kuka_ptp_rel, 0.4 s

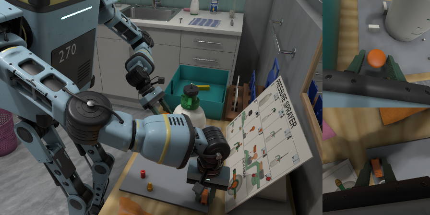R joints 79 16 -78 41 70 -75 -68, 606 -220 25, 0 0 -100, -100 -4 0, 28. L joints 44 43 -79 124 -4 -69 -108, 389 125 42, 68 -19 -71, -27 -96 0, 52. Torso joints 491. Base. Camera 610 -708 651, -23 80 -55, 96 29 1

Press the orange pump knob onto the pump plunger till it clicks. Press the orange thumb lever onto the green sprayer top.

R: GRIP(7.1)
L: PTP_REL {A1 -0.03, A2 -0.02, A3 -0.01, A4 -0.17, A5 -0.05, A6 0.16, A7 0.03}
L: GRIP(28.3)
